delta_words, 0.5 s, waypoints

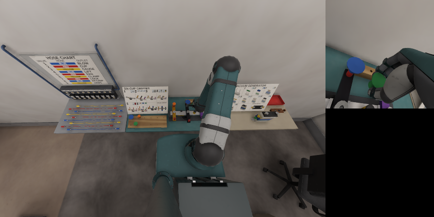R 287 873 504, -4 99 11, 37 -9 92, 20, tips 15 28 124, 24 63 125, 7 62 125. Head 0 62. Camera 1037, 0 88 47, 100 0 0

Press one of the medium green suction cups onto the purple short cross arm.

R right 92 down 16 away 18 cw 9 close 3t501502500i500499500m500499500
